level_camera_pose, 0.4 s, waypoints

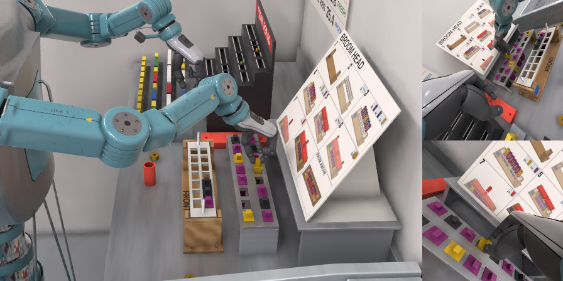R 127 783 1201, 0 100 0, 100 0 5, 1, tips 15 34 124, 16 57 126, 7 43 71. L -48 697 1424, 0 100 0, -92 0 38, 9, tips 15 -30 125, 15 -63 125, 6 -44 74. Base. Camera 899, 1 52 85, 100 -2 0
R532696550500600500600500505001t500500500i500500500m500500500 L488674606500600500408500538009t500500500i500500500m500500500 B500500500

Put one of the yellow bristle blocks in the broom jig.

R527676550500600500600500505000t501508498i502491498m500500496 Li500499500m500500501
